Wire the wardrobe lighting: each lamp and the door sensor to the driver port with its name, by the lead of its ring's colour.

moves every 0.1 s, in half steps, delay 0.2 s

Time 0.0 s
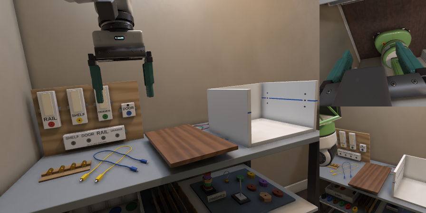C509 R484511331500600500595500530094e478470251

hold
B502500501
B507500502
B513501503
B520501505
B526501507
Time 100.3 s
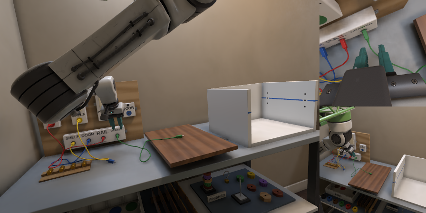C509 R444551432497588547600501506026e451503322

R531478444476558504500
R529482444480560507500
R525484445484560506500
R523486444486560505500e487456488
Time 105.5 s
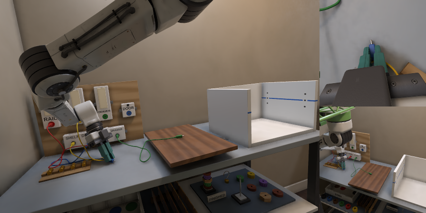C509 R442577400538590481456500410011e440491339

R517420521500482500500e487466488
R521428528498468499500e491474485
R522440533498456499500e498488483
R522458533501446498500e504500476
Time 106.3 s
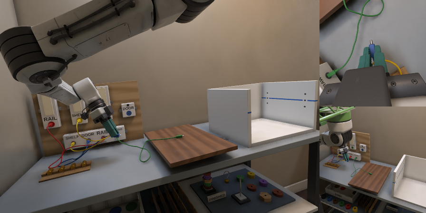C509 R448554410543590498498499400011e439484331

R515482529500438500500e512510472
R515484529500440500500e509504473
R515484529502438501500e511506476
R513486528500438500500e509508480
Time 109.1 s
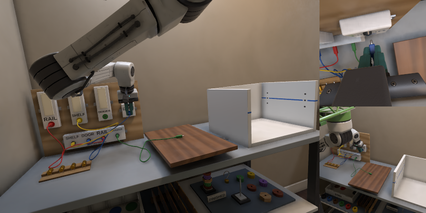C509 R456539450488591540595500530011e441493347

R495498517
R492498521
R491500525
R491500527
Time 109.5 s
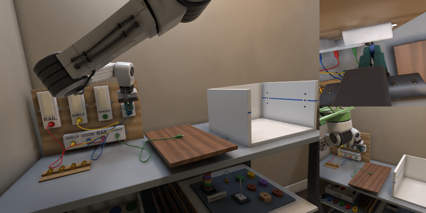C509 R455539452488592538595499530011e440492350

R491502525
R492500523
R492500521
R494500513
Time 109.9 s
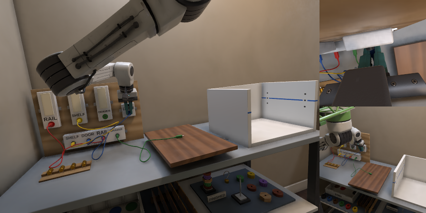C509 R455539453489592537595499530011e440492352

R497500505
R499500504
hold
hold
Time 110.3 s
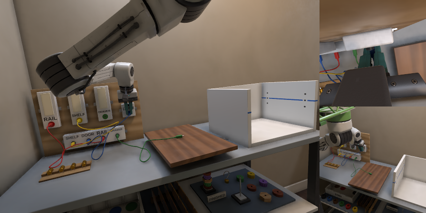C509 R455539453488592539595500530011e440492351

R499500502
R500500500
R501500498
hold
hold
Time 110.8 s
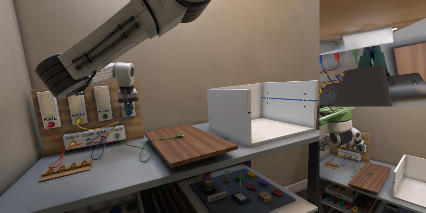C509 R455539453488591540595500530011e441493350

R500500500
R500500500500500500515
hold
R500500500
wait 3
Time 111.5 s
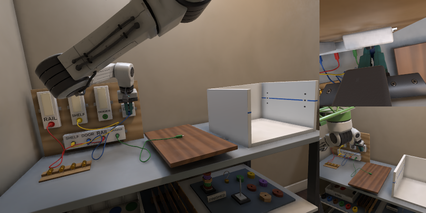C509 R455539453488591540595499530011e441493350

hold
R503494497
R504486493500502500500
R513476483500508500500
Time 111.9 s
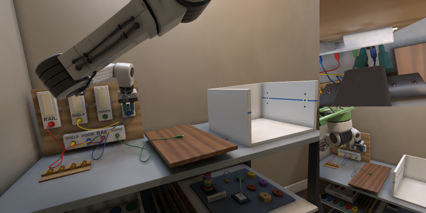C509 R455539453488591540595500530026e441493349

R526468474499516502500
R542468466500530500500
R558476462500542500500e492482467
R567490460500550500500
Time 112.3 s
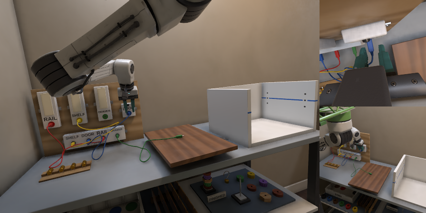C509 R459534449491591541598500522026e440491345

R572502463500556500500
R571510467498560499500
R570516469498560499500
R566520470500560500500
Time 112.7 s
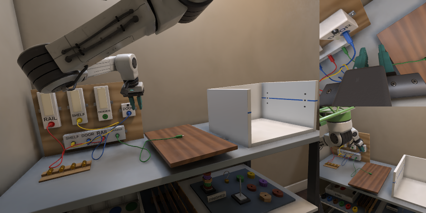C509 R473532441506591542599500484026e439489340

R563520471501560498500
R563520471501560498500
R563522471500560500500e496496514
R564524469500560500500
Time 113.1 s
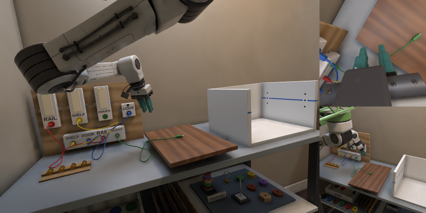C509 R486537435524591535583500444026e440490339

R564526469500560500500
R566528468500558500500
R567530466500558500500
R564534467500552500500
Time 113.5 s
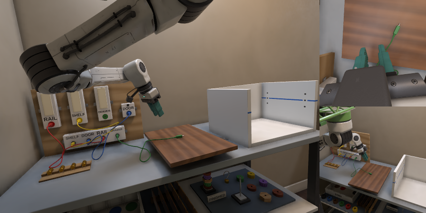C509 R498541429535591524556500417026e439490342

R557538472500542500500
R545536479500530500500
R531530485498518499500
R517522492498508499500
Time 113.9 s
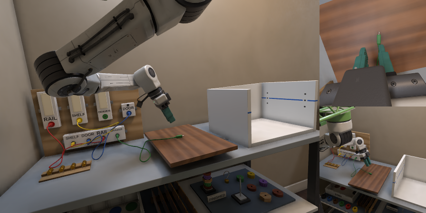C509 R512548423541591509521501402026e440493349

R507514496
R501506498
hold
hold
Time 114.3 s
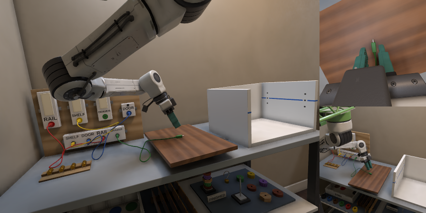C509 R516553420542591505513500401026e442495352

hold
R499510502500502500500
R502522501501506498500
R504534501501508498500
R504542501502510499500
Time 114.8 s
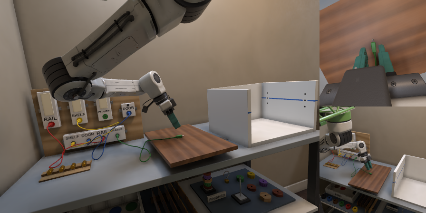C509 R516555421542591505512500401026e442496352

R504542501
R504534499500504500500
R502522501
R502514501500500500474
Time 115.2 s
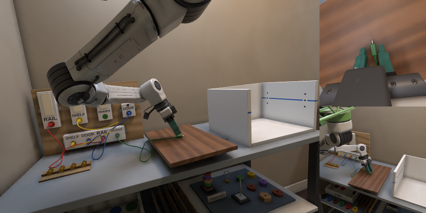C509 R517564421543590503507501400026e444500352

hold
hold
hold
hold
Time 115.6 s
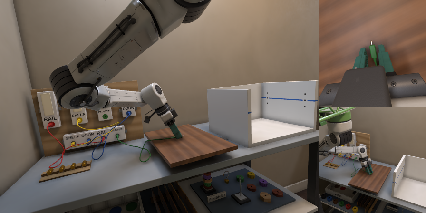C509 R517566421543590503506500400026e445501352

hold
R500500500
hold
hold
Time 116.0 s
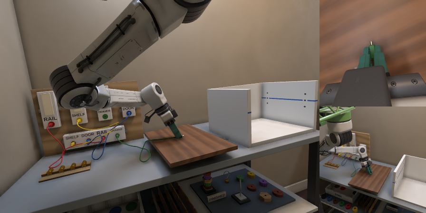C509 R517566421543590503506500400011e445501352

R500492500
R500482500
R498462499500496500500
R494442500500488500500e483472493
R481420503500476500500
R468408504500466500500
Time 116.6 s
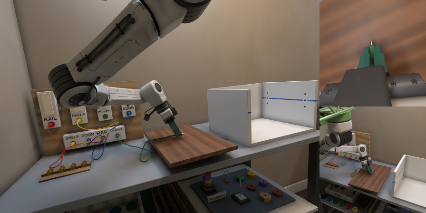C509 R517562421543590503507500400011e444499352

R447412505500456500500
R432426507500448500500
R415444509500442500500
R409460509500440500500
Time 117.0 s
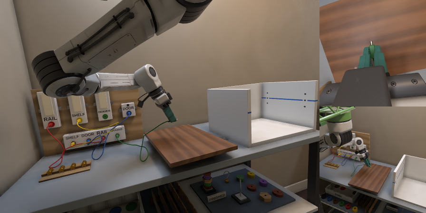C509 R508543422540590516535501406011e439490341

R405474508500440500500
R405482506500440500500
R403488505500440500500
R403492505500440500500e509490459
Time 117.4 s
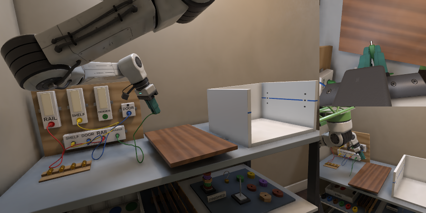C509 R491535423531590529567501426011e440487330

R401494505500442500500
R400494504499442502500
R398500504499440502500
R393504505499440502500
